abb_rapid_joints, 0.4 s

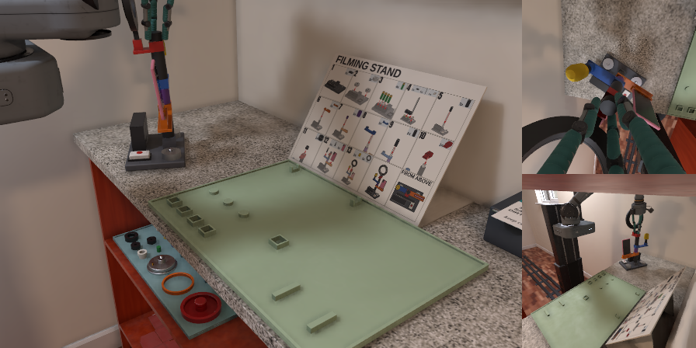R joints 29 -78 39 74 -8 70 157, 472 318 1205, -3 21 -98, 75 -64 -16, 31. Torso joints 975. Camera -2 -810 1386, 52 74 -43, 82 -57 -1
MoveAbsJ [29.1,-78.4,39.4,73.7,-8.3,69.6,156.6], vmax, fine, tool0;
g_MoveTo 31.2;
Set_torso [975.3];

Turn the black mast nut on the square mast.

MoveAbsJ [23.3,-71.1,43.4,66.1,-11.6,81.8,123.0], vmax, fine, tool0;
g_MoveTo 22.3;
Set_torso [978.0];
